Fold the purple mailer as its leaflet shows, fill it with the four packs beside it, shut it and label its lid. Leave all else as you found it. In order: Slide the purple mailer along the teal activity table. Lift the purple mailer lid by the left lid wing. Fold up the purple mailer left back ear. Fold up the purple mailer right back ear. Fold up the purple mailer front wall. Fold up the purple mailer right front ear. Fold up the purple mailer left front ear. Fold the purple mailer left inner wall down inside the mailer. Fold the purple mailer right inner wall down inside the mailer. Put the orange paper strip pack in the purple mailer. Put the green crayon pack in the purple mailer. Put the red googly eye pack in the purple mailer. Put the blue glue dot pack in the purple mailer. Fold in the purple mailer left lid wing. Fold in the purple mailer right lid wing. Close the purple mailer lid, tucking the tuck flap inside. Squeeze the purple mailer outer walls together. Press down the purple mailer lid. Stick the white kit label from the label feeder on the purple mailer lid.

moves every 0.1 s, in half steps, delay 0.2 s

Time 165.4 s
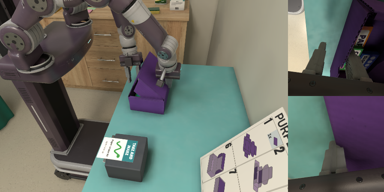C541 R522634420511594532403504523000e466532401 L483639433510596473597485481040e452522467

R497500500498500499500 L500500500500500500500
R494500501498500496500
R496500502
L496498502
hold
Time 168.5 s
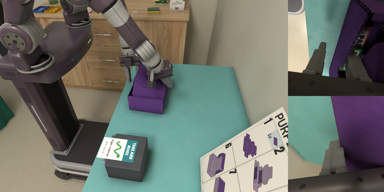C541 R523633419546586523411542520000e451531404 L483639434510596473597485481039e451522467

R519502495
R529498493
R532492493
R524482494505502507500
R512478495507502519500
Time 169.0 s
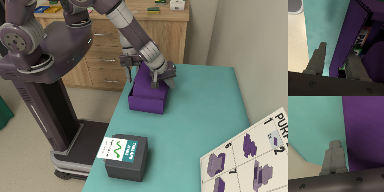C541 R527634418546586523411542520000e454532403 L483639433510596473597485481039e452522467

R505478494508502525500
R502480494507502526500
R499486494504502517500
hold
hold
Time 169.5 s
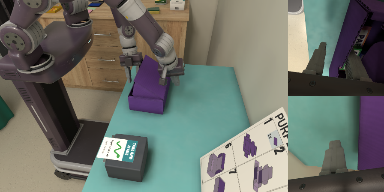C541 R530629416530591528406524523000e462528401 L483639433510596473597485481039e451522467

hold
R479468485505498507500
R456440468510498513500
R436432462511500515500
R424444466510500516500
R415456471512498517500
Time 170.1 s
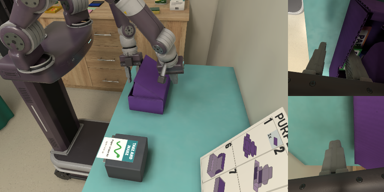C541 R526623413526592531405519524000e460523398 L483639433510596473597485481039e451522467

R409468478512498517500
R404486490508498512500e465462486 Le500500500
R407502503505498509500e468468494
R437514507
R469520506
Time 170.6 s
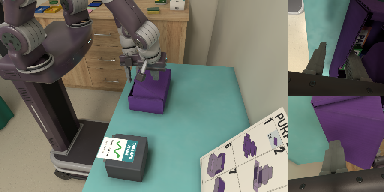C541 R505613406515591539403505524000e449510392 L483639433510596473597485481039e452522467

R486520504
R486520504
R486520504
R486520504 L500496500
R486522504
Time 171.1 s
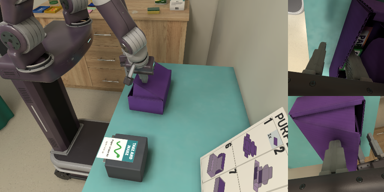C541 R496617407512591540403503524000e447510392 L483639433510596473597485481039e451522467

R486522504
R489516504
hold
hold
R497502503 L497488500
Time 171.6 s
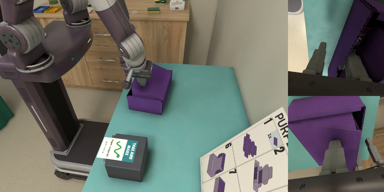C541 R494621407512591540403502524000e448512391 L483639433510596473597485481039e451522467

R497504503 L499476502
L500468500
R496504502 L499468502
R496504502 L497468500
R495508503 L494466501
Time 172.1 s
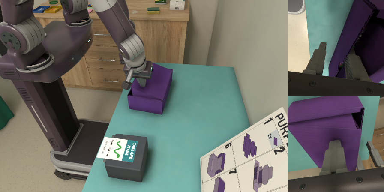C541 R494622407512591540403502524000e448512391 L483636433509596473597485481039e451518467

R495510503 L487464503502500504500
R495514503 L483466504502500510500
L488478505
R497508503 L495490503
hold
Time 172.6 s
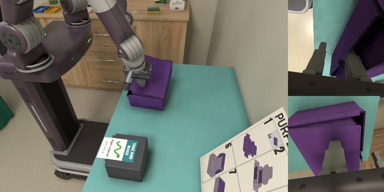C541 R493623407512591540403502524000e449513391 L480628434506596474597488480039e450511468

hold
R498504506 L499500504500498500500
R499504510 L501504508
R500506513 L501508511
R501506514 L503512513
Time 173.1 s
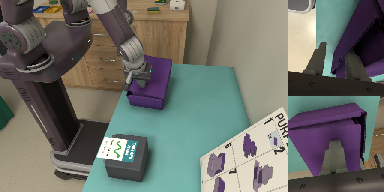C541 R493623408512591541403502524000e449513391 L480627434505596474597490480039e450510468

R502508517 L503516513
R503508518 L503518513
R503508518 L503516513
R503508518 L502516510
R502508517 L501514508
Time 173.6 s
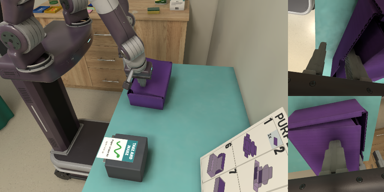C541 R494624411512591540403502524000e450514393 L481631437505596474598490481039e451514469

R500508516 L501512506
R500506513 L501508506
R499504510 L500504503
R499504507
L500498500
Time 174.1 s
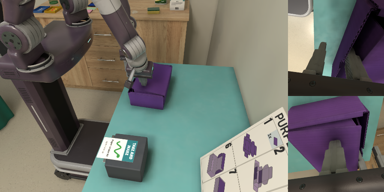C541 R495626414512591540403502524000e451515395 L481635440505596474598490481039e453517470

hold
hold
R496490505 L498500499
R494480508 L498502499
R480482517501506498500 L497504500
R464492527500512497500 L497504500
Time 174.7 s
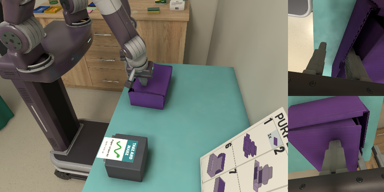C541 R495626415512591540403502524000e451515395 L482636440505596474598490481039e453518470

R455500532498516499500
R452506533498516499500
R456514531500516500500
R458518528500514500500e478504520
R473512517500508500500e488502514
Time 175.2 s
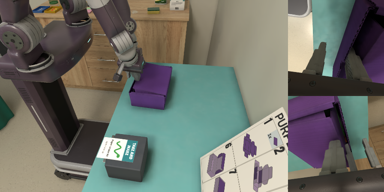C541 R487624421517591538406504534000e444511400 L481637439505596474598489481039e453518470

R489504507e496500505
R499500502500500500500e500500500
Re500500500
R497498500
R497498500
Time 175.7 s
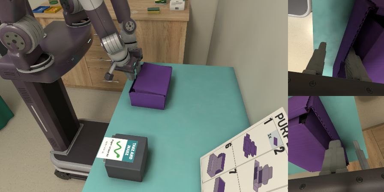C541 R481627425520591537408504540000e441512403 L481637439505596474598489481039e453518470

hold
R501508498
R502516494
R501516496
R500512497
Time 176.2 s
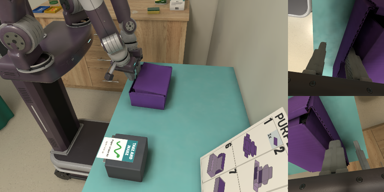C541 R482628425520591537408504540000e441512403 L481637439506596474598489481039e453518470

R500508500
R500504500
hold
R500504500
hold
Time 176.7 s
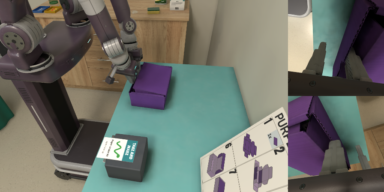C541 R482630424520591537408504540000e442515402 L481637439506596474598489481039e453519470

hold
L497498500
L499494502
L497488503
L499486504
L499486504
L498486506
L498486506
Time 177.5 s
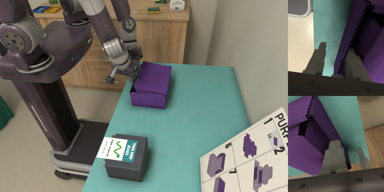C541 R482630424520591537408504540000e442515402 L481635440505596474598489480039e452517470

L496486505
L496486505
L496486505
L495488506
L495490503
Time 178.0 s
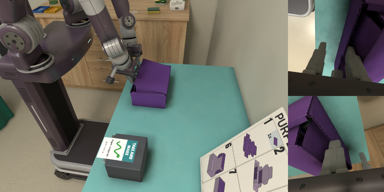C541 R482630424520591537408504540000e442515402 L481632441505596474598489481039e451514472

L492492504
L491492505
L491492505
Re501504498 L492494504e501492498
hold
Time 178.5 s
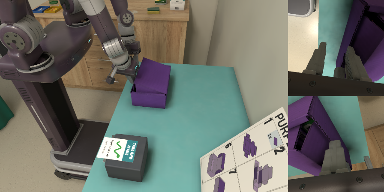C541 R482630424521591537409504540000e442515402 L479629442505596474598489481039e449512473

hold
hold
hold
L500462503499500502461
L509428505497500503500
L531428500496500505500
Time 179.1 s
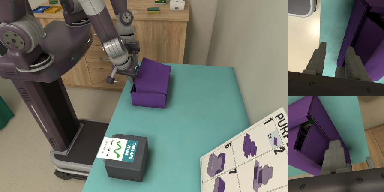C541 R482630424521591537409505540000e442515402 L478629442505597474598490481039e450511473

L555450494496500507500
L576474488498500506500
L582496485499500504500
L570524485497500503500
L549542489
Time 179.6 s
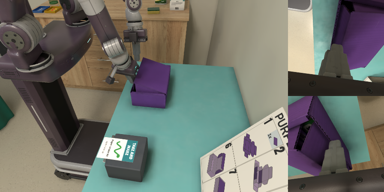C541 R482630424521591537409505540000e442515402 L489615441501596472598493481000e452503475

L524540496
L504530501
L494522501
L494518501
hold
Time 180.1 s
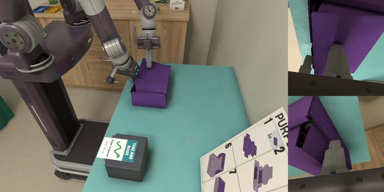C541 R483630424521591537409505540000e442515402 L500623439499596471598495481000e463512473

hold
hold
L497502500
L497506500
L497508500
L497510500
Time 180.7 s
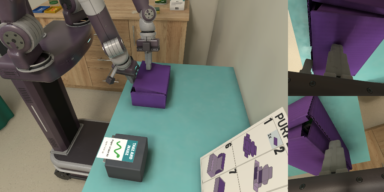C541 R482630424521591537409505540000e442515402 L499626439500596470598494481000e463514472

L497510500
L497510500
L497510500
R500500500500500500500 L500498500
hold
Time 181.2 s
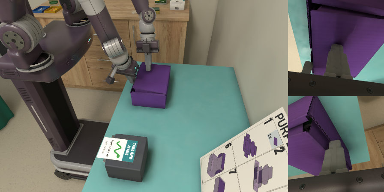C541 R482630424521591537408505540000e442515402 L499627439500596470598494481000e464515472

hold
R497500500 L497500500
hold
hold
R492494501 L499466517491474505500
R482488493500504500500 L499438538484448510500
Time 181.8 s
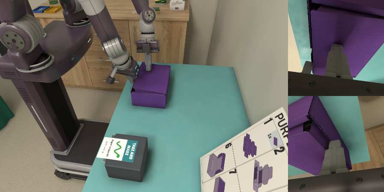C541 R483630424521591537408505540000e442515402 L499627439500596471598494481000e464515472

R464482468507524501500 L502446567481436510500
R449482436514546502500 L504476589481436510500
R461492413516556503500 L506496599481438510500
R481508401516558503500 L508504600481438510500
R500522403517560504500 L507518589481436510500
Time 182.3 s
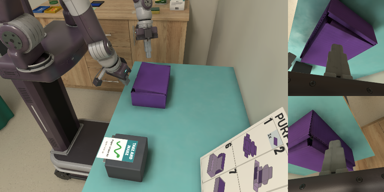C541 R475627415528588538419501559000e434512398 L500618455509591459596503528000e458508484

R511528415519562503500e502532447 L504534571478436508500e497512531
R524536452524564499500 L496558536473438504500
R537544487529564496500 L490582502470440501500
R546548510532564493500 L490590478469440497500
R547548518530562492500 L487586471471442497500
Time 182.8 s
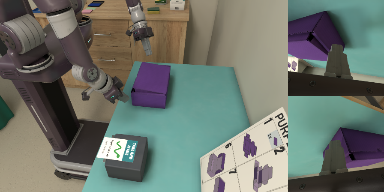C541 R478634396547581534462484591000e431519385 L500628471529582450567521572000e457514498

R528530513519540495500e525544511 L490554481483462496500
R509510505507516498500e517514501 L494518495494484498500
hold
hold
R502498507 L493498489
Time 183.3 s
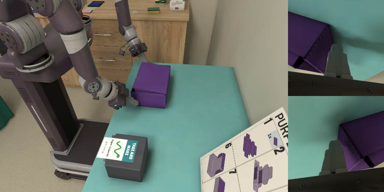C541 R486642398561574529494468594000e436532386 L498642466546573450540533585000e457533495

R504498514500498500500 L488498477
R504498517 L489498475
R503498513 L493498484
R501498511 L495498491
R499498510 L496498492
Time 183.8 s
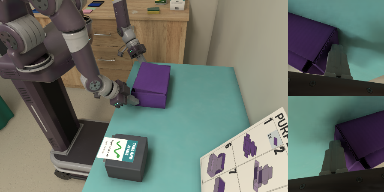C541 R487642401561574530493468594000e437532388 L497642462547573450540533585000e456533493

hold
hold
hold
R501494506502498501500 L498496493499502504500
R502490507503498505500 L501490493499502507500
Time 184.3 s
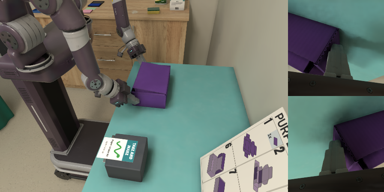C541 R487642401561574529494468595000e437532389 L497642462547573451540532586000e455532492

R505484507505498512500 L502484491500502513500
R506480505506498515500 L504480493500502518500
R509476505506498518500 L505476491500502521500
R510476506506498521500 L508476491502502523500
R512474505506498524500 L511476491502502523500
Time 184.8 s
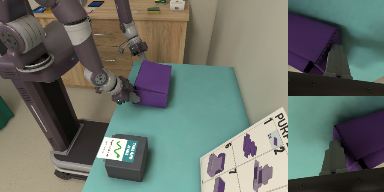C541 R488639401553579530497466594000e438527389 L498639462538579452536535587000e456528491

R512476505506498524500 L511476491502502523500
R513478506506500521500 L509478489500502521500
R512480505506500518500 L508480491500502518500
R509484505505498512500 L506484492500502516500
R506488505505498509500 L505488491498502512500
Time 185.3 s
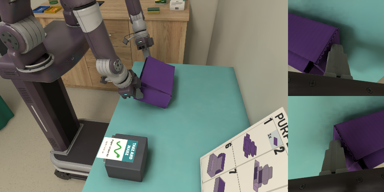C541 R491633401536587533505463593000e445518388 L501633461522587456529538588000e463519489

hold
hold
L497498495497500500500
hold
hold
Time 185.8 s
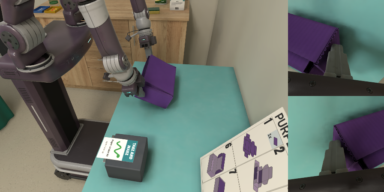C541 R492631401530589534507462592000e449516387 L502632461516589456526539588000e467516489

R505492507503500505500 L502492491498502506500
R508488506505500509500 L505486491500502513500
R513484506507498514500 L509484489499502517500
R516484506507498516500 L509486489500500518500
R515484507506500518500 L511484491500500518500
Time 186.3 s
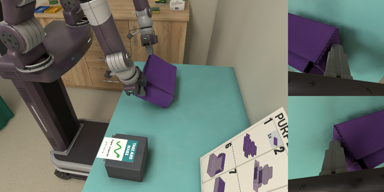C541 R493630400526590535509461592000e450514387 L503630461511590458524539589000e468515488

R513484506506500518500 L511484491500502518500
R515484507509500518500 L512484489499502520500
R516484506507500519500 L512486489500500521500
R516486506506500518500 L512488489500500521500
R517488504506500518500 L511488491500500518500
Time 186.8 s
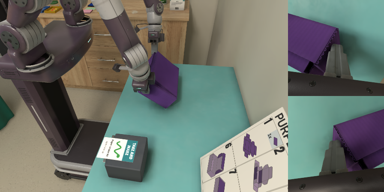C541 R497626400510592538516460590000e455514386 L507626460496592460517540590000e473514487

R515488504506500515500 L511488491500502516500
R512490505505500512500 L509490492500502516500
R506494505505500507500 L504494493
hold
R499498507
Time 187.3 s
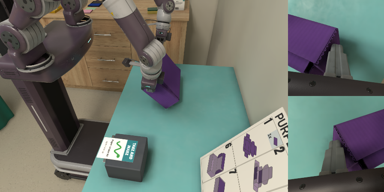C541 R501623399497591540521461590000e459517386 L511624459482591463512540591000e477517486

R498498509503502500500
hold
R499498507
R502498507502500501500 L498498493499500502500
R505496507499500507500 L502496491503500505500
R509492505497498513500 L506492492508500509500
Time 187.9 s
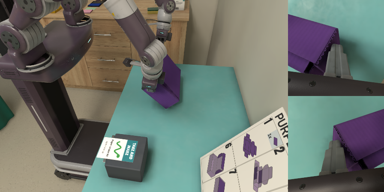C541 R501623399496591541522461590000e459517386 L511624459482591463512540591000e477518486

R513490506496498515500 L511492491511502512500
R513492506494498513500 L509494492511502512500
R508496506498500509500 L504496493
L499496492500500503500
hold
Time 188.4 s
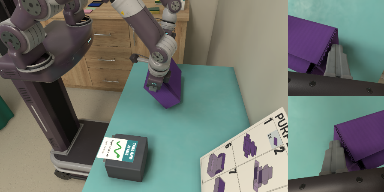C541 R503622398486593535524468592000e462520388 L513623459474592471510532594000e479520483

L495498493496500499500
R494502510506502492500 L491502495491500495500
R487504513509502486500 L485504496485498490500
R480508512511502481500 L480506496482498485500
R477510512509502476500 L476510498483498480500
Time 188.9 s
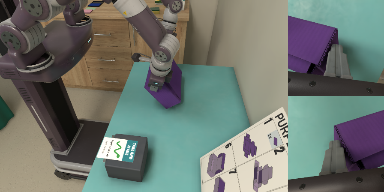C541 R504622398486592536524468592000e462520388 L513623459475592471510532594000e479520484

R474512512505502473500 L473514498485498477500
R474514512500500472500 L471514497489498475500
R473516514499500473500 L471516497492500472500
R473518514499500473500 L473518498492500472500
R473520514497500472500 L473520498492500472500e487500503
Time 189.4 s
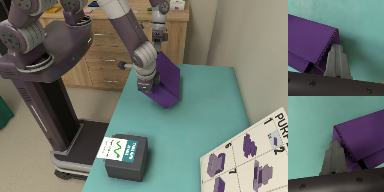C541 R498625400507592539516460590000e456515386 L508626460492591460516541590000e475515487

R474522512496500473500e504500498 L474522497493500474500e483508502
R474522512498498475500e519502493 L476524498495500472500e477518502
R477524512499498473500e514516493 L477524496492502472500e488514498
R478528513497498472500 L477526496492502472500
R481526513497500472500 L480526496492502472500
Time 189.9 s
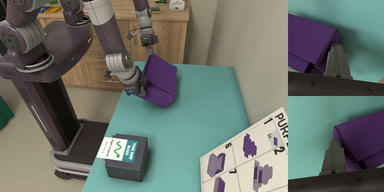C541 R493631401530589535507462592000e454513385 L502631461516589457526539589000e469515489

R484524513497500472500 L483524496493500474500
R487524510498498475500 L485524496493500474500
R489522509498498477500 L488522493494502476500
R492520509498498480500 L490520494495502481500
R492516509500498484500 L491516495496502486500
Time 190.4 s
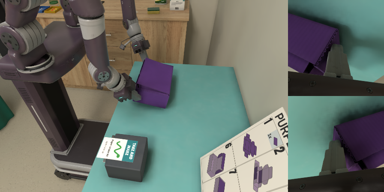C541 R488637401551581531498465594000e455522384 L498638462536580453534535587000e466523490

R495510509500498487500 L493512496496502489500
R496506507 L494508495496502492500
R498506509501498496500 L495504493497502495500
R498504509503498497500 L495502493
hold
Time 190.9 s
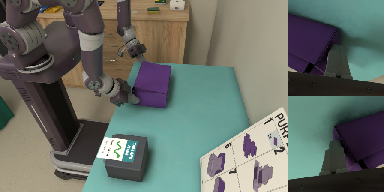C541 R487641401561574528494468595000e456529383 L497642462547574451539532586000e466530490

hold
R499498502 L498500499
R498498493503496500500 L501500508
R495498481503498505500e481494479 L503500521499500507500e493496520
R494492469503496513500e473476480 L504492529503502513500
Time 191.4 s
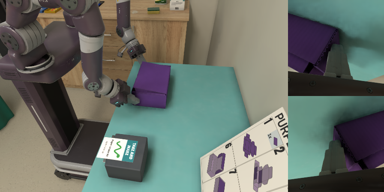C541 R487642401561573529494468595000e456531382 L497642462547573451540532586000e466531491

R497458469495486527500 L504460529512512523500
R504420470486474538500 L503426528523524529500
R509414479477454530500 L498422524530540520500
R513428490472436518500 L493432518530556504500
R515444507471424510500 L488442505527566496500
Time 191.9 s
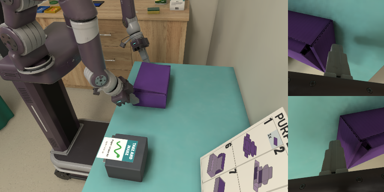C541 R487634395545583533489469594000e449517380 L498635468532583453542532585000e464520495

R518452523472418505500 L481448497525570492500
R519468555477418499500 L478460489524572486500
R523482585484420494500 L476470485520574483500
R525492604486420491500 L477478481517574480500e484478479
R525500607488422490500 L477482478515572479500
